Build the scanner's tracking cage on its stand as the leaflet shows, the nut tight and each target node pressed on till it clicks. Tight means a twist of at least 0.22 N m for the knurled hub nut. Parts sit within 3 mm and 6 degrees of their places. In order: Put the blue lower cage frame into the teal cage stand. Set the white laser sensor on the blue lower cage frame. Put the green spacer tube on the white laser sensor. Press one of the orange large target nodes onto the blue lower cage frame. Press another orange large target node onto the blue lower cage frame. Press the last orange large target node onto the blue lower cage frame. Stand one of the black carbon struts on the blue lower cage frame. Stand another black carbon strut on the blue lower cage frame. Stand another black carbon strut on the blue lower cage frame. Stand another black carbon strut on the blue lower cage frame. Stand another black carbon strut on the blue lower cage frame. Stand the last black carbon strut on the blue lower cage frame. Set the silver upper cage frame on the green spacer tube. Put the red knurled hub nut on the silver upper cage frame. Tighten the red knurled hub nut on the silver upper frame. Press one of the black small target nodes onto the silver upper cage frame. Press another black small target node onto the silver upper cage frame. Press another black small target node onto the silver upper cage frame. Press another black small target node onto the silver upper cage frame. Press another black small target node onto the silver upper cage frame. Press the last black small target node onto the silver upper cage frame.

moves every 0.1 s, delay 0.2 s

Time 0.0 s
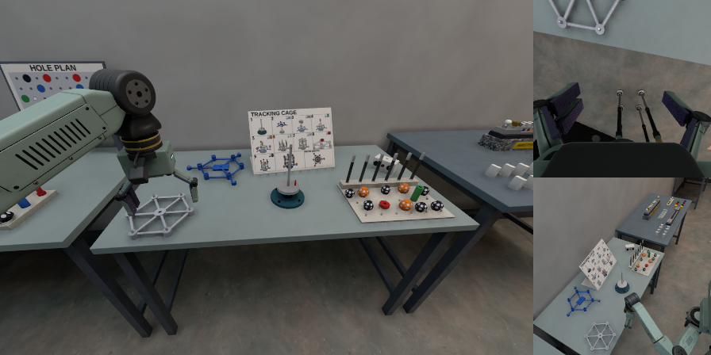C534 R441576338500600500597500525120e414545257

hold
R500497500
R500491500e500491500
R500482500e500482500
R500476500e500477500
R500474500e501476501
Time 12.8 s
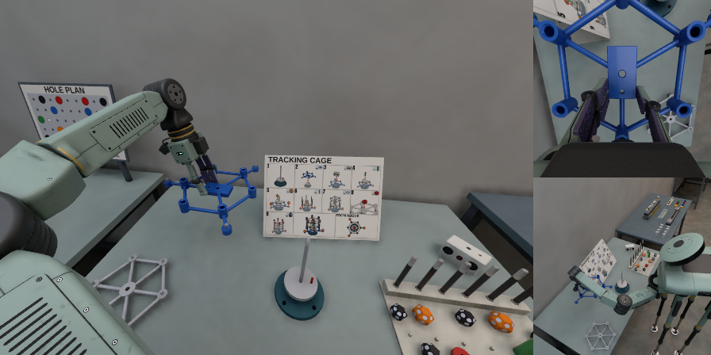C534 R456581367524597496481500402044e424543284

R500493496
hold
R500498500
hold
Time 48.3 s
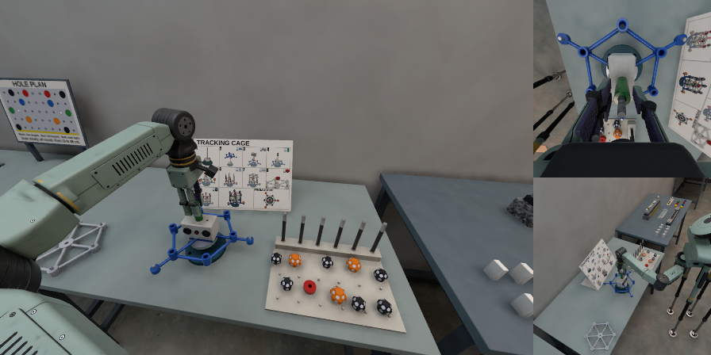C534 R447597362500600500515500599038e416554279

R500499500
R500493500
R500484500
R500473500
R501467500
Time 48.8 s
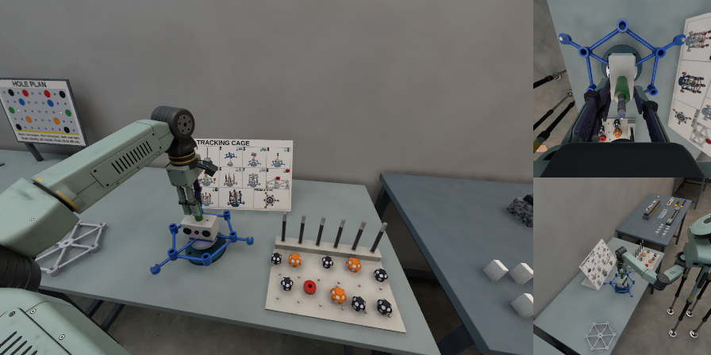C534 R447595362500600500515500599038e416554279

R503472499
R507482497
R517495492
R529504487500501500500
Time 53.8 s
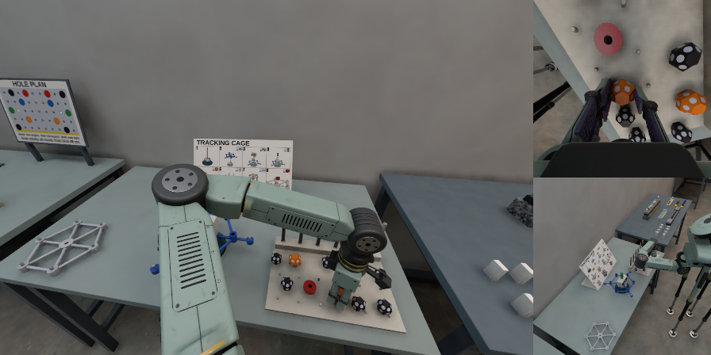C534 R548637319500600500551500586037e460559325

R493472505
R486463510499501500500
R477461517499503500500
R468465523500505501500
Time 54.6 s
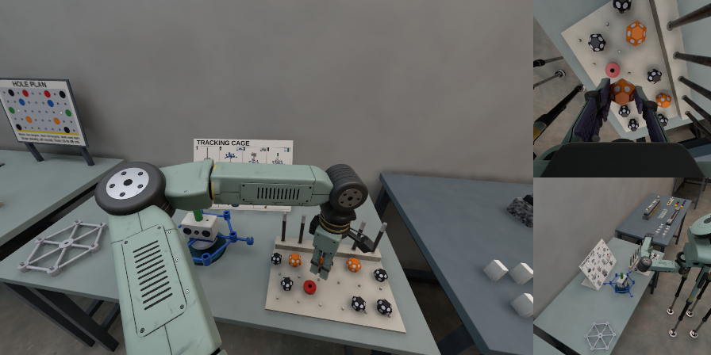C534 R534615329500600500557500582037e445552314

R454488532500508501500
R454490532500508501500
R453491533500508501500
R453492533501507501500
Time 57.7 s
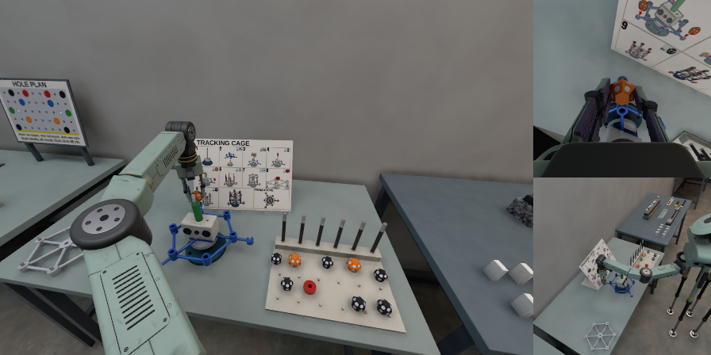C534 R432616399500600500593500536037e433568310

R501510500498500500500
R500510501497500500500
R500509501497500500500
R500510501498500501500
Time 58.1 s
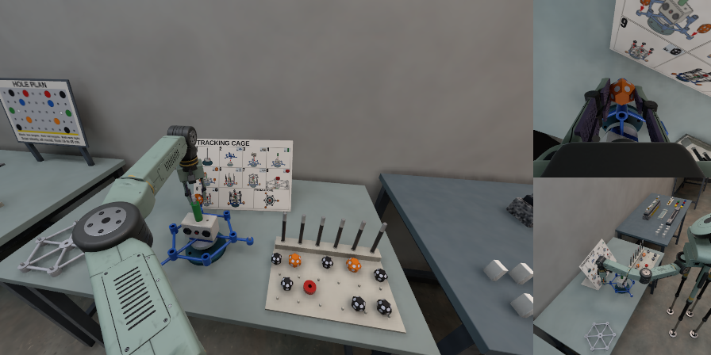C534 R432620399500600499593501536037e434570310

R500512501
R500513501
R500513501
R500512501
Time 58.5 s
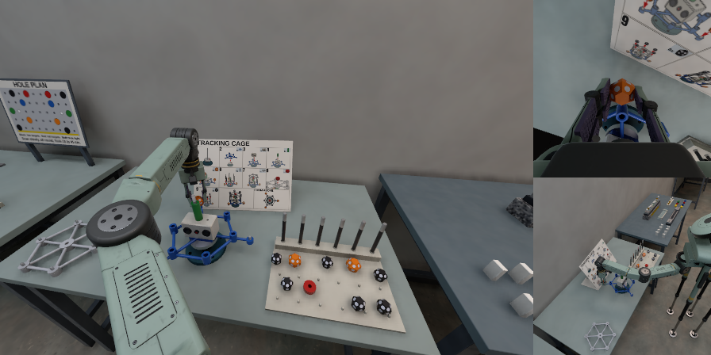C534 R432622400499600496593503536037e436571313

hold
hold
R500506501
R500500501
R500497500502500499500
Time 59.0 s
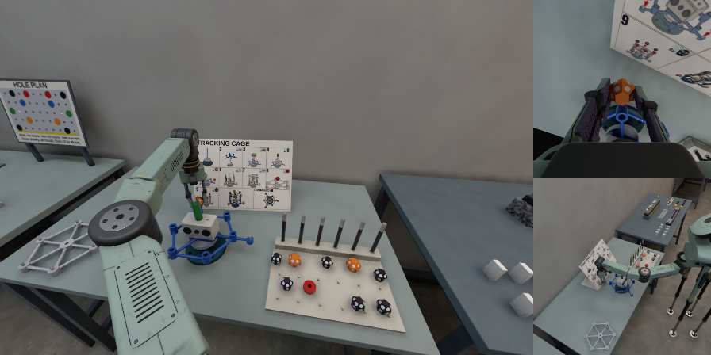C533 R432622400499600495593503536037e436571313

R500495500504500499513
R500495500504500499500
hold
R501500500
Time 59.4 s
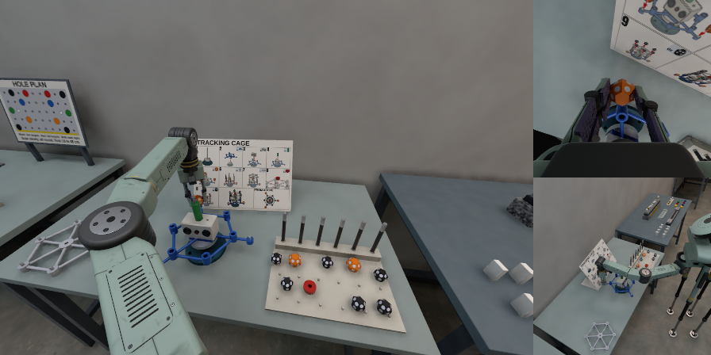C534 R432621399499600499593501536040e434570311

R501499500
R500493500
R500486500
R502480498
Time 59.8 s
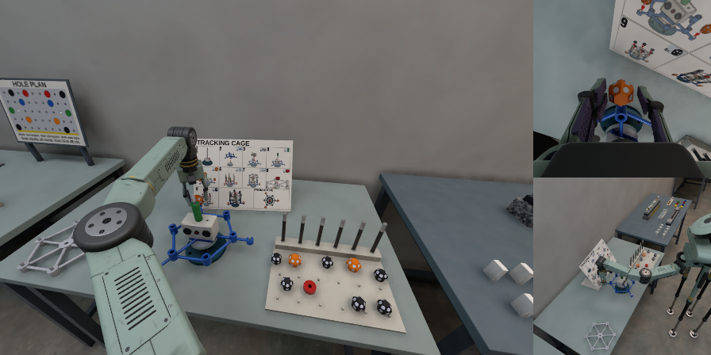C534 R432620399500600499593500536050e433570310

R506476496
R516477490
R527479484500498500500
R536482478500496500500
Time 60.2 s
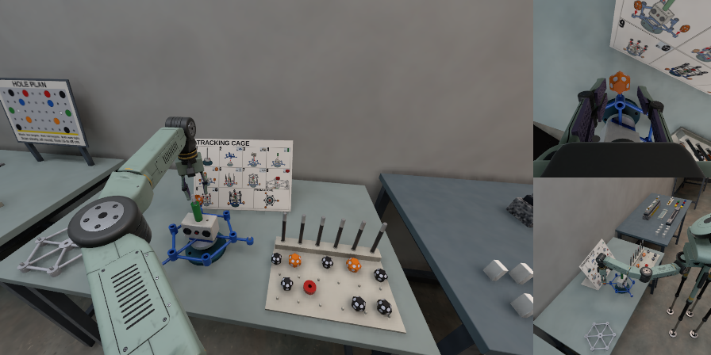C534 R434611398500600500593500537050e434566310

R542483474499494500500
R546484472499493499500
R546486472499492499500
R546486472499492499500
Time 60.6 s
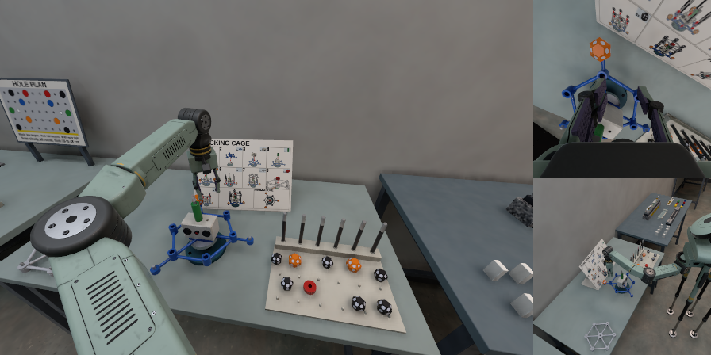C534 R451603388499600500590501543050e429561303

R547486472499492499500
R547488472500492499500
R547489472500492500500
R547490472499492500500
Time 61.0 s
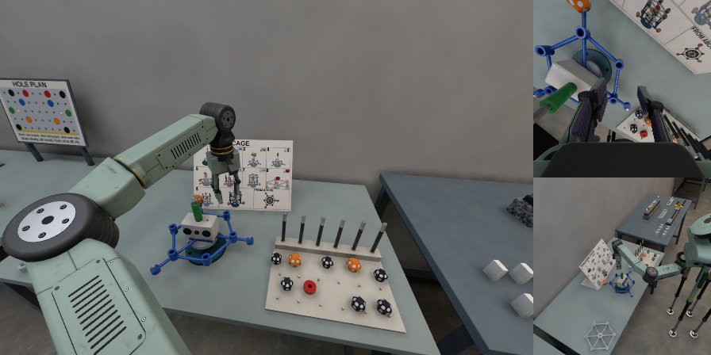C534 R470597376500600500585500553050e428556300

R546492472499492499500
R547496471499492499500
R548501471499492499500
R548508472500492499500
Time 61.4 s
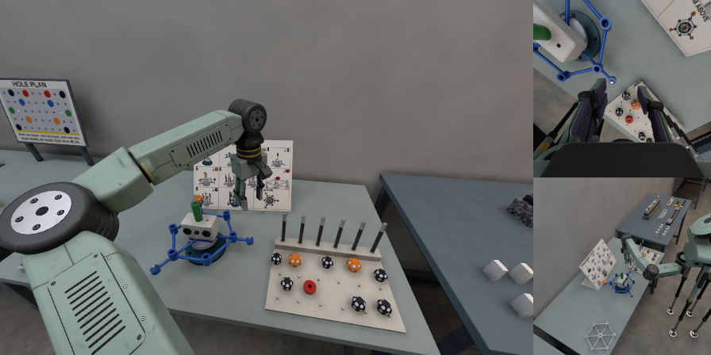C534 R490593364499600500578500563050e430551299

R547515473500492499500
R540524476500492499500
R536534478499492499500
R527542484499492499500
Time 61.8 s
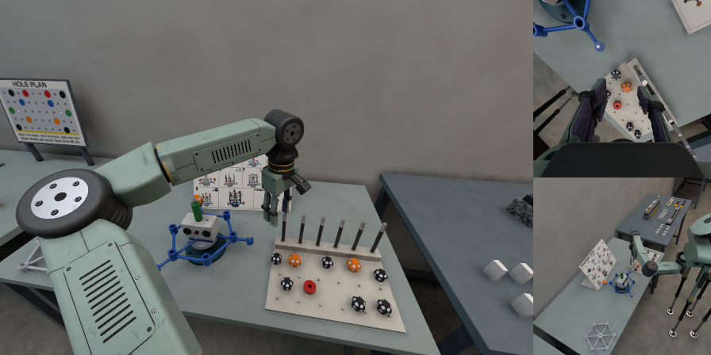C534 R510598352499600500570500572050e434548303

R520548488500492499500
R512545493500493499500
R506538496500495499500
R503526498500496499500
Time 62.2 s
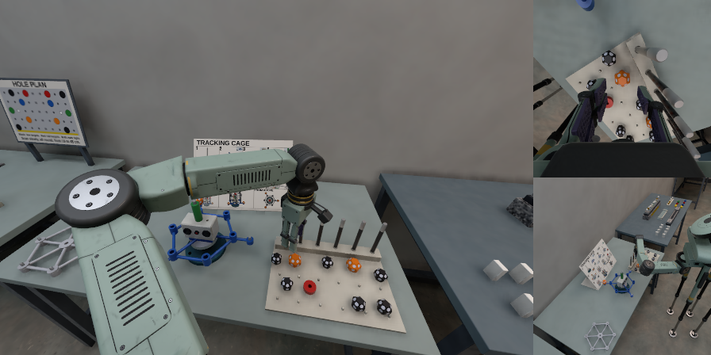C534 R521616346500600500561500579050e438552309

R501516499
R500508500500499500500
hold
hold
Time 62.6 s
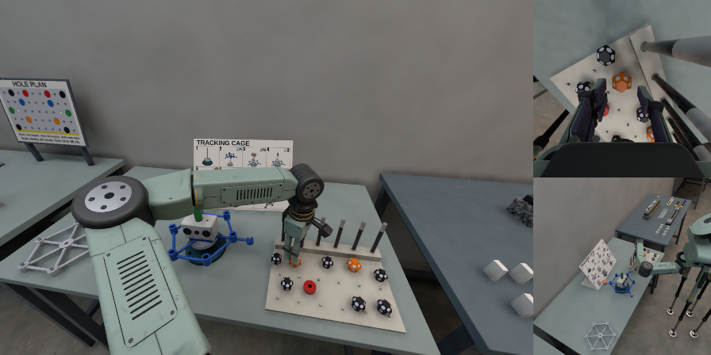C534 R522627345500600500557500582050e439556311

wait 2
R500505500
R500512500
R499519500
R499521500
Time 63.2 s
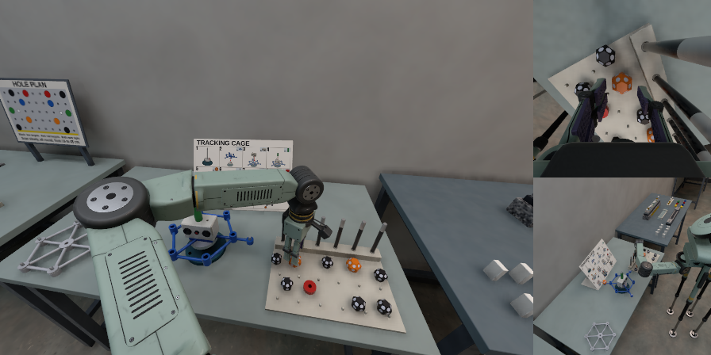C534 R522628345500600500557500582050e439557311

R500517499
R500511499
R500505500
hold
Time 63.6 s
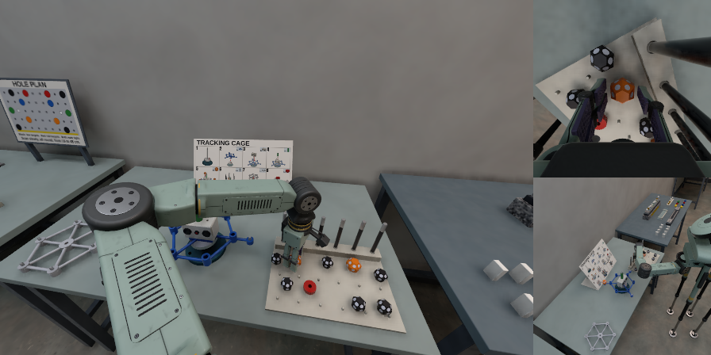C534 R522636345500600499557500582050e439561312

hold
R500500500501500500460
R500500500501500500460
R500500500500500500460
R500500500500500500460
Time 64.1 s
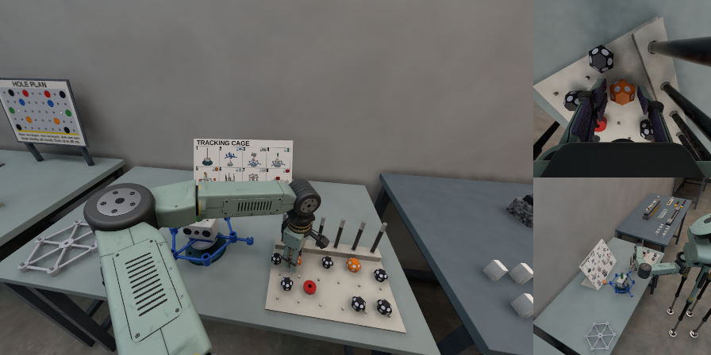C534 R522637345500600500557500582049e439561313

R500500500500500500462
hold
hold
hold
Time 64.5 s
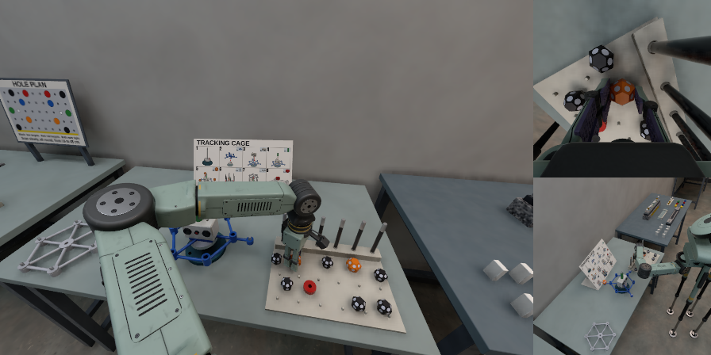C534 R522637345500600500557500582038e439561313

hold
hold
R500494500
R499486500
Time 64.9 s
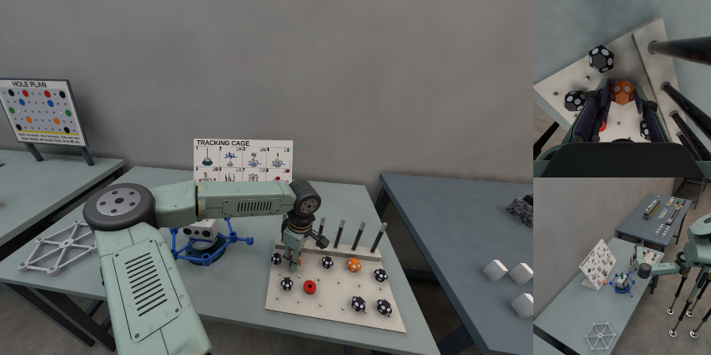C534 R522637345500600500557500582037e439561313

R495474500500499500500
R488466499500498500500
R477464497500497500500
R466466495499495500500
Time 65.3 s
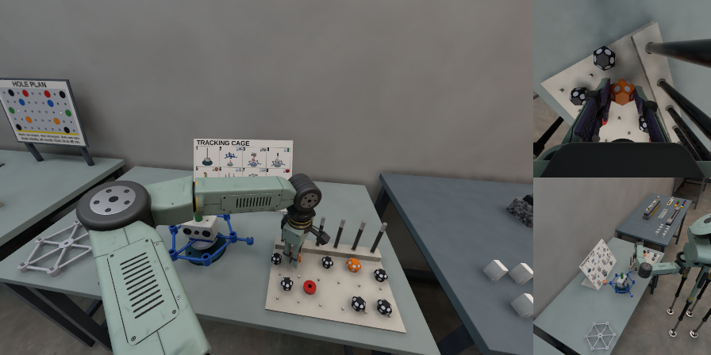C534 R521631345500600500556499583037e438558311

R457473494499494500500
R452481493499494501500
R449486492500493501500
R449490493500493500500
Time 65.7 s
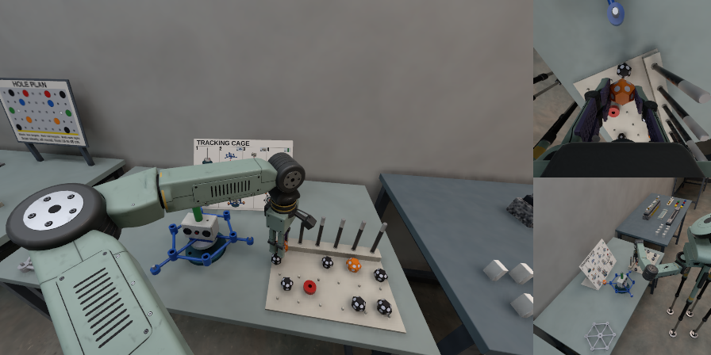C534 R508617343501600500551499586037e428553299

R448494493499494500500
R446496492499494501500e481502457
R447499492500493501500e484502458
R446500492500493501500
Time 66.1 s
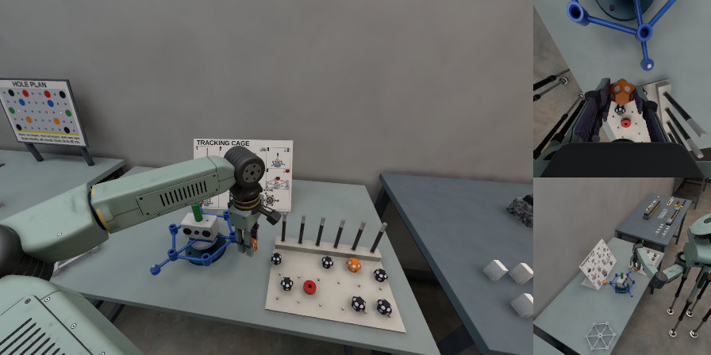C534 R485612340501600500542499591037e417553280

R446501493500493500500
R446503493500493500500
R448504493499493501500
R448504493499494501500
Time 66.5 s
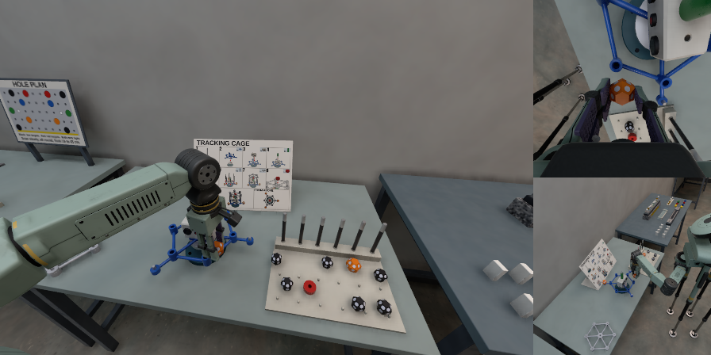C534 R462612336501600501533499595037e410556262

R448505493500494501500
R448506492500493501500
R456505493500494501500
R463505495500495501500
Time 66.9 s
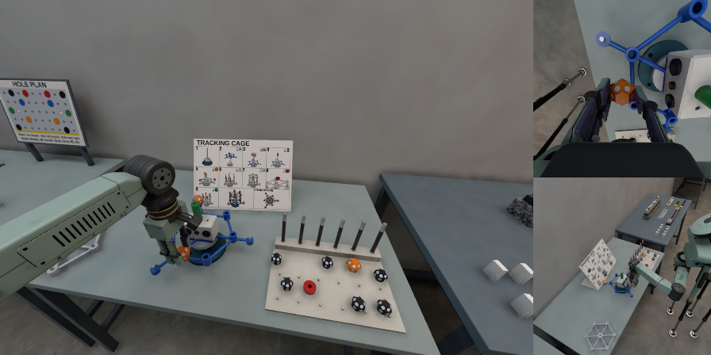C534 R439614333501600500523500597037e408560249

R474503497
R485501498500498500500
R493501499
hold
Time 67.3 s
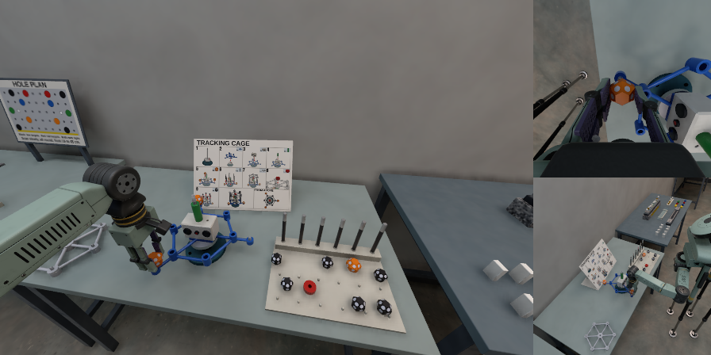C534 R423616331500600500516500599037e407562242

R500500500500500501500
hold
hold
hold
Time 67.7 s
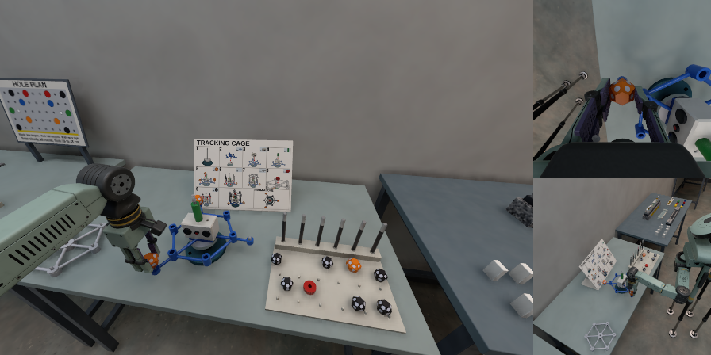C534 R421616330500600500515500599037e407562242

hold
R501503500
R501506500
R500509500
R500510500501500499500
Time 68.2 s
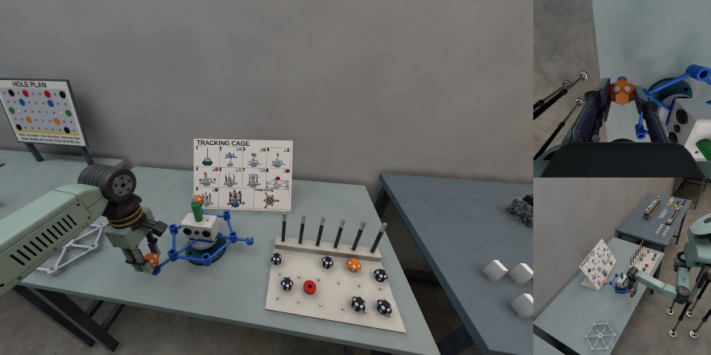C534 R421617330500600500515500599037e407563242

R500510500502500499500
R500509500503500499500
R500508500503500500500
R500510500503500500500
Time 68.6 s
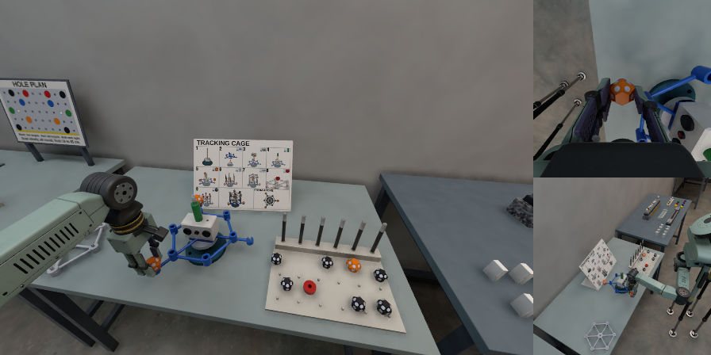C534 R421621330501600502515498599037e407565241

R500511500
R500512500
R500513501
hold
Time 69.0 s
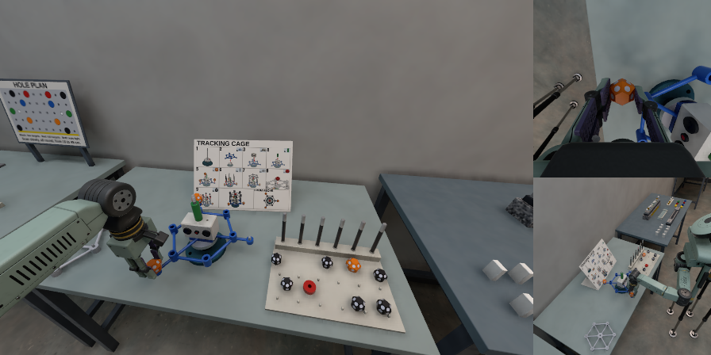C534 R421623330501600506515494599037e406567238

hold
R500505501
R500500501
R500497502497500500500
R500495502495500500513
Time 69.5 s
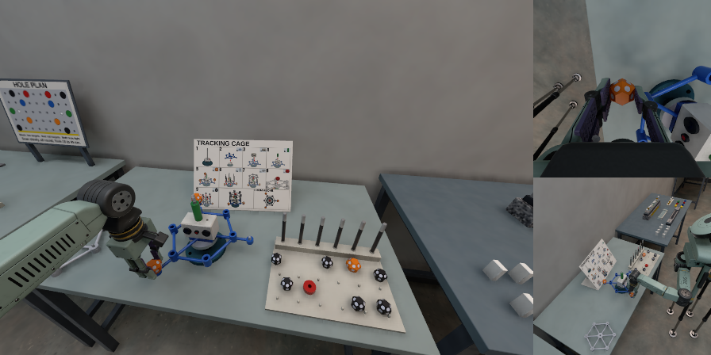C534 R421622330501600506515494599037e407568238

R500497502
R500499501
hold
R500498499
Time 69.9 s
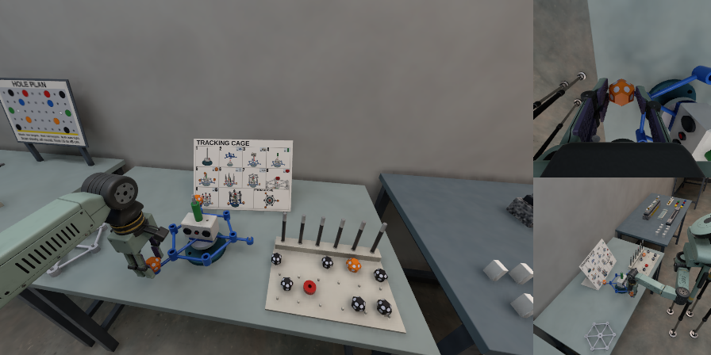C534 R421621331501600501515499599048e407565241

R500493500
R500487500
R502481500
R505481500
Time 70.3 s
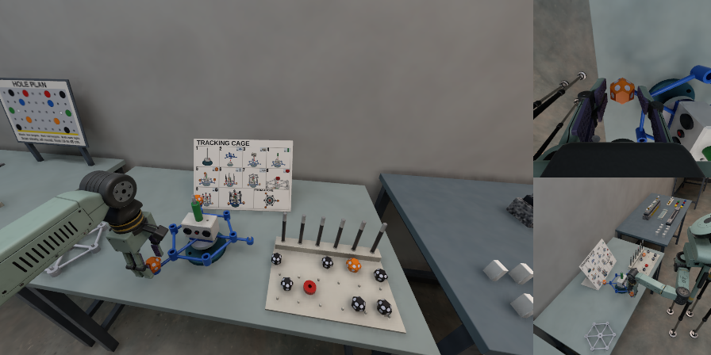C534 R421619331501600501515499599050e407565241

R515486501500501501500
R528493502500502501500
R542498503500505500500
R550500504500508500500
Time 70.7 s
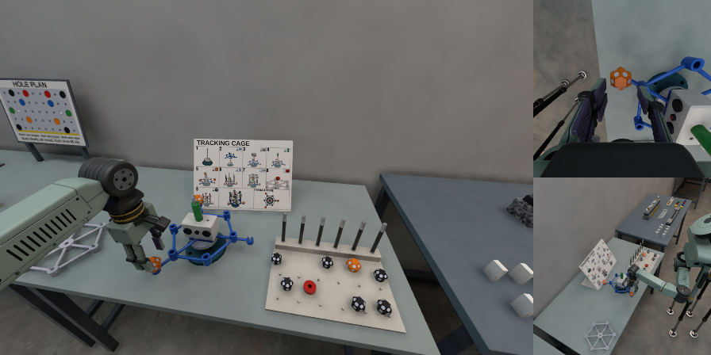C534 R426612331500600501516499599050e408561242

R554502504500511501500
R555504503500514501500
R554505503500515501500
R553505504500515501500
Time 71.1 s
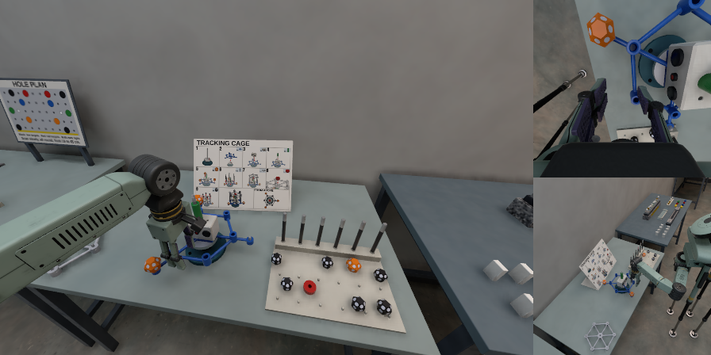C534 R448612332498600501529499596050e408558249

R553505504501515501500
R554505504501515501500
R554506504501515501500
R554506504501515500500
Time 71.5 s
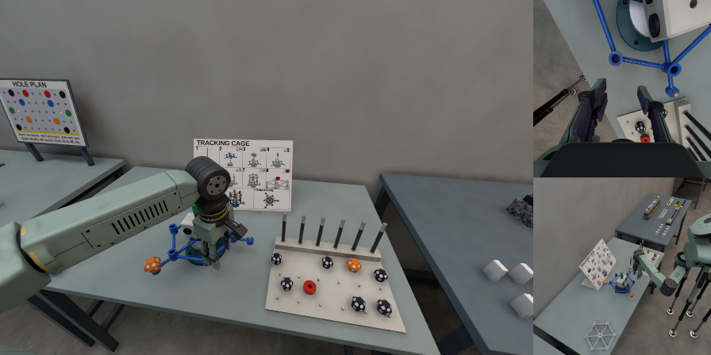C534 R471614334496600503550500587050e411556264

R554506503501515500500
R555507503501516500500
R554507504501516501500
R553506504501515501500
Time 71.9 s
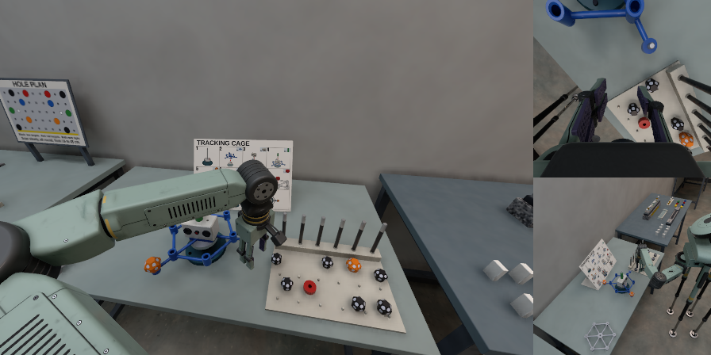C534 R495617336496600505569500573050e418554284

R554506504501515500500
R555507504502516500500
R554508504502516500500
R554507503502515500500
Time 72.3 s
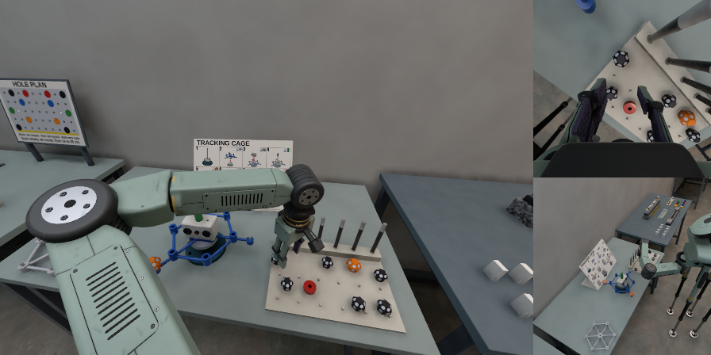C534 R518620337495600507583500555050e433553304

R553507504502515500500
R553507504501515500500
R553507504501515500500
R550506504502515500500
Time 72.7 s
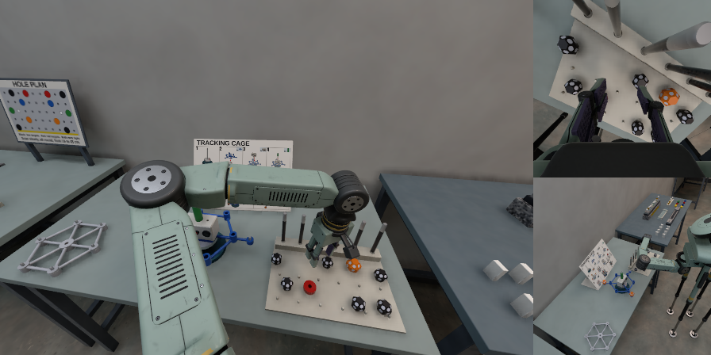C534 R542623339496599510594500534050e452554320

R543505503502513499500
R535504502502510499500
R524503502501507499500
R514502502501504500500
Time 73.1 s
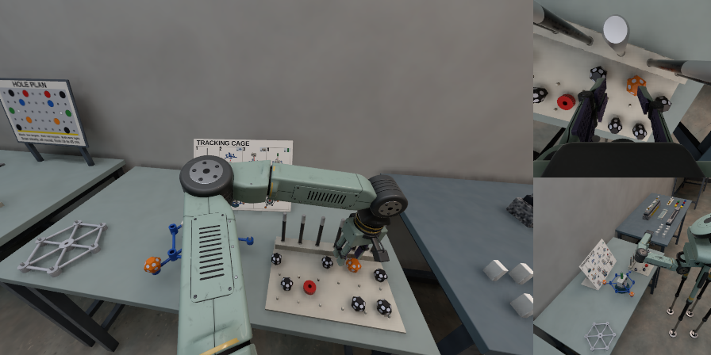C534 R562626340498599513599500515050e472556329

R506501501
hold
hold
hold
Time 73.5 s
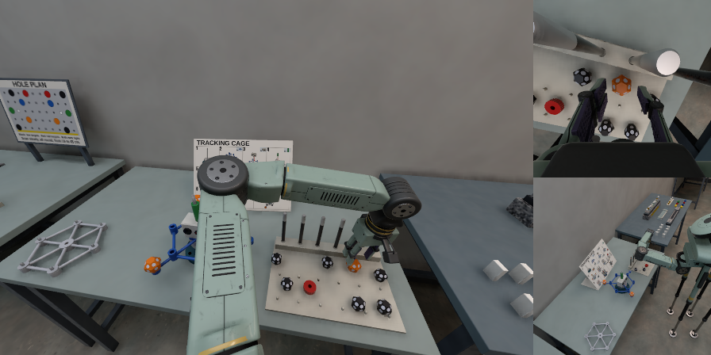C534 R568627341498599514600500509050e479557331

R500500500
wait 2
R500506500
R499512499
R499518499
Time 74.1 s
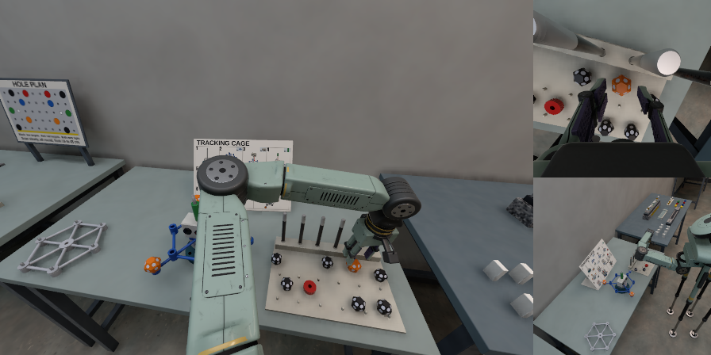C534 R568627341499599514600500510050e478557331

R499521500
R500518500
R500511500
R500505500
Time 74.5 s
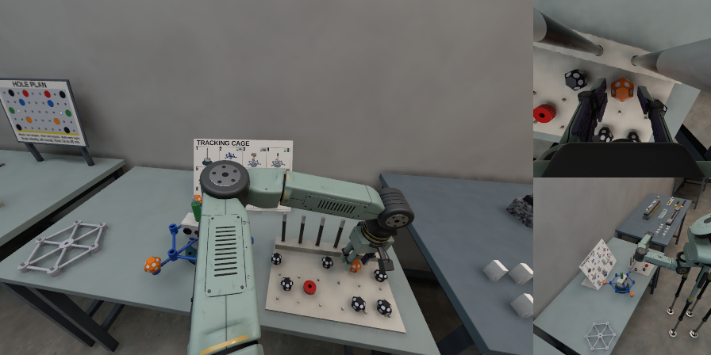C534 R567635341498599514600500510050e479560332

hold
hold
R500500500500500499460
R500500500500500499460
R500500500500500500460
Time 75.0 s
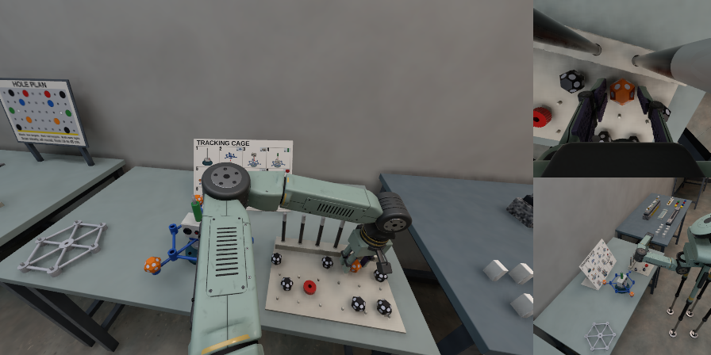C534 R567637341499599514600500509050e479562332

R500500500500500500460
R500500500500500500462
hold
hold
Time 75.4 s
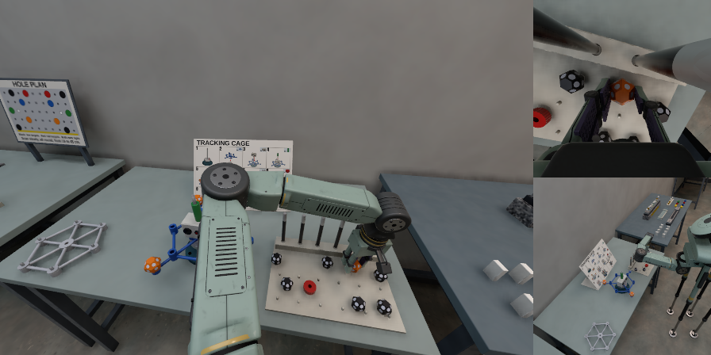C534 R567637341499599514600499509038e478562332

hold
hold
hold
R500494500
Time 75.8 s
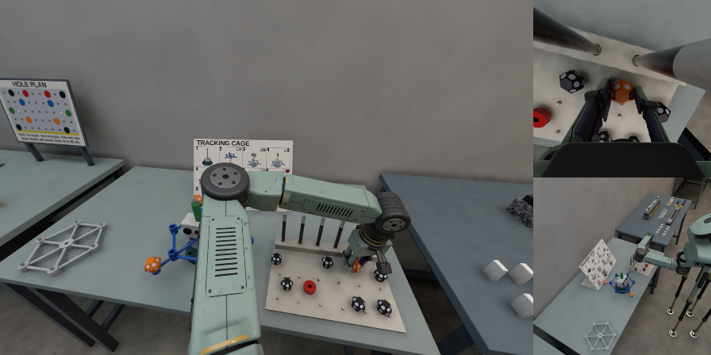C534 R567637341499599514600499509037e478562332

R498488500
R491481499500498500500
R481479498500495500500
R468480497499489500500
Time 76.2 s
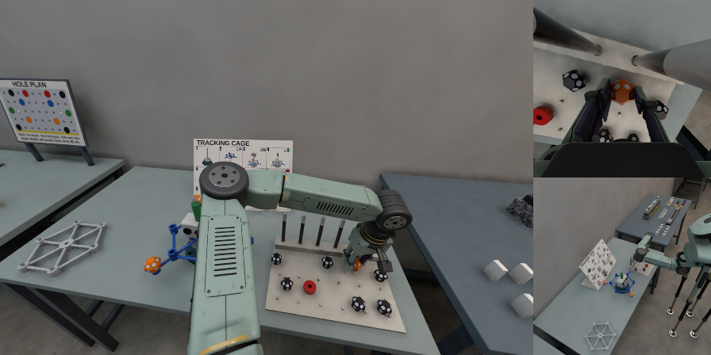C534 R567634341499599514600499509037e478560332

R457484495499482501500
R448488495500477501500
R443490497500473501500e452496477
R440491501499471500500e450509476
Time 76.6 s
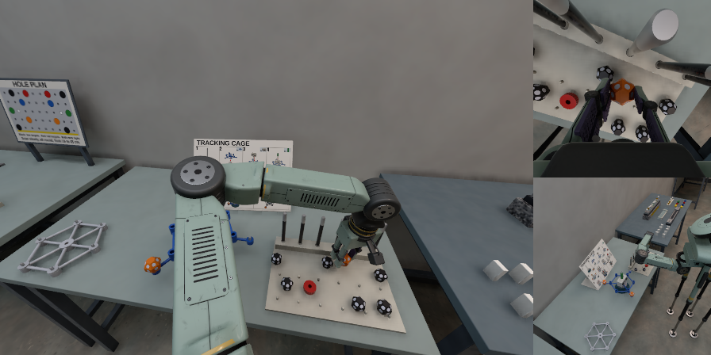C534 R554626339497599513597499526037e466555326

R440492507499471500500
R439492512499471501500
R441492516500471501500
R442492520500471501500
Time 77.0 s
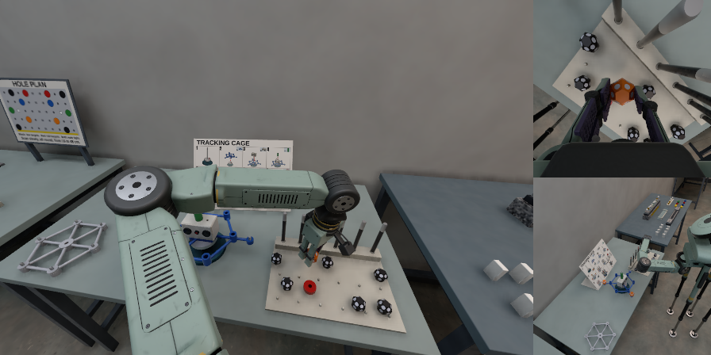C534 R529621339493599511578499562037e445555315

R445492521500472501500
R453493520500476501500
R459494519500479501500
R467495516500483500500
